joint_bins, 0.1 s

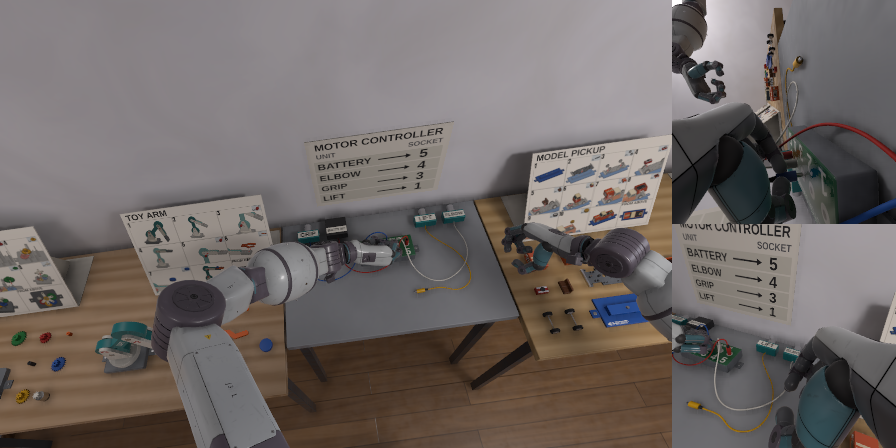R joints 21 62 -17 118 65 -52 36, 591 -291 178, -3 45 -89, 100 8 1, 11, tips 24 36 133, 26 81 135, 9 55 93. L joints 92 34 -122 82 35 26 -27, 763 7 61, 73 -47 -50, 50 86 -8, 0, tips 24 -43 133, 28 -70 135, 9 -55 79. Torso joints 542. Base. Camera 186 162 1077, 55 0 -83, -12 -99 -8

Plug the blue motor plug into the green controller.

128 128 128 128 128 128 128 24 128 128 128 128 128 128 128 128 128 128 128 128 128 128 128 128 0 128 128 128 128 128 128 128 128 128 128 128 128 128
